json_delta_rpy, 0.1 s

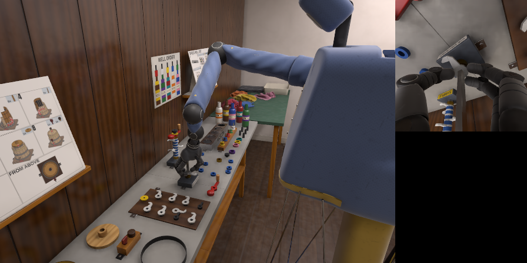R 650 11 61, 28 -13 -95, 49 87 3, 21, tips 0 -24 159, 15 20 160, -15 19 159. Base. Camera 10 971 736, 48 -80 -36, -86 -51 -1

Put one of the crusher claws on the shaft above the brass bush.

{"arm": {"position": {"x": -0.1, "y": 0.1, "z": -0.4}, "rotation": {"roll": 0.0, "pitch": -0.2, "yaw": 0.0}, "grip": 0.04}}
